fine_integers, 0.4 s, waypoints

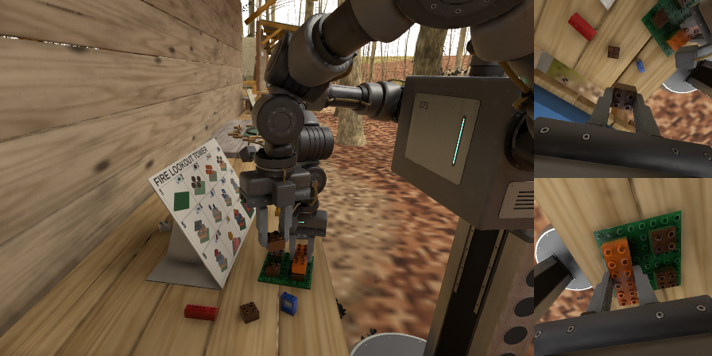R 425 9 807, 0 0 -100, 96 -28 0, 31. L 511 171 963, 0 0 -100, -95 -31 0, 31. Base. Camera 557 622 1237, -7 -94 -34, -100 7 1
42499,870,80742,-25097,-18889,42,3052,51128,17095,96325,-25423,18422,-12,3051,0,0,0

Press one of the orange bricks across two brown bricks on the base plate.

42485,670,80742,-25210,-18725,-47,48,51096,17047,96338,-25447,18428,10,46,0,0,7
